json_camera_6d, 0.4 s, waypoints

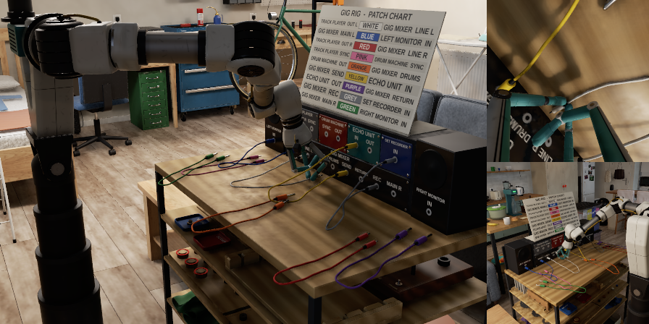R 199 65 1655, 30 84 46, -80 -5 60, 27, tips 0 -10 174, -38 -21 122, -5 5 172. Base. Camera 569, -2 -95 -31
{"arm": {"position": [0.199, 0.065, 1.655], "rotation": [-0.525, 0.543, -0.655, -0.798, -0.046, 0.601], "gripper": 0.027, "thumb": [0.000, -0.010, 0.174], "index": [-0.038, -0.021, 0.122], "middle": [-0.005, 0.005, 0.172]}, "base": [0.000, 0.000, 0.000]}

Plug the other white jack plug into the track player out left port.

{"arm": {"position": [0.184, 0.045, 1.638], "rotation": [-0.531, 0.542, -0.651, -0.792, -0.045, 0.609], "gripper": 0.023, "thumb": [0.000, -0.009, 0.174], "index": [-0.038, -0.021, 0.123], "middle": [-0.004, 0.001, 0.170]}, "base": [0.000, 0.000, 0.000]}
